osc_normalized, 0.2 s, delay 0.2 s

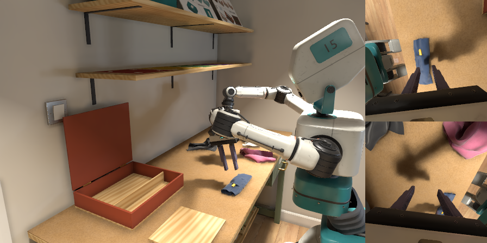R 533 -178 148, -1 24 -97, -100 -1 1, 77. L 417 14 83, -27 -1 -96, 96 1 -27, 40. Base. Camera 30 1109 596, 49 -83 -25, -86 -51 -1

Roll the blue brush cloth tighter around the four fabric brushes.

[0.000, 0.000, 0.000, 0.000, 0.000, 0.000, -0.20, -0.024, 0.045, 0.065, -0.013, -0.110, -0.002, 0.49, 0.000, 0.000, 0.000]
